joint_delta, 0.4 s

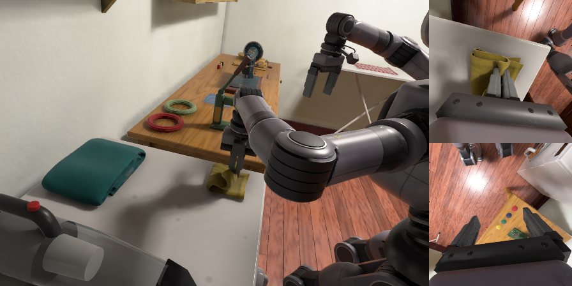R joints 112 -5 -84 71 -71 101 -101, 398 65 211, 0 0 -100, 0 100 0, 94. L joints 36 93 -38 120 91 -87 165, 324 431 35, 0 0 -100, -68 -73 0, 8. Torso joints 318. Camera -130 840 463, 70 -51 -50, -52 -84 12

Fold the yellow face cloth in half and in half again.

L497501496501496507501532
